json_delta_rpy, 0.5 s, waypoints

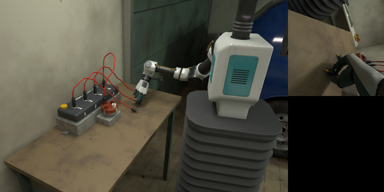R 455 -379 847, 41 6 -91, -15 99 0, 10, tips 14 33 124, 24 59 126, 7 57 125, -10 40 65, -21 39 59. Base. Camera 182 881 1567, 16 -87 -47, -98 -20 3

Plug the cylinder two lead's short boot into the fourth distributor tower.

{"arm": {"position": {"x": 0.2, "y": -0.2, "z": -0.3}, "grip": 0.00, "thumb": {"thumb_x": 3.4, "thumb_y": 26.4, "thumb_z": -10.1}, "index": {"index_x": -3.3, "index_y": -15.4, "index_z": -5.8}, "middle": {"middle_x": -0.7, "middle_y": -11.0, "middle_z": -6.2}, "ring": {"ring_x": 0.1, "ring_y": 0.0, "ring_z": -5.5}, "little": {"little_x": 0.9, "little_y": 0.6, "little_z": -3.9}}, "base": {"forward": -0.1, "left": 0.1, "turn_left": 0.0}}
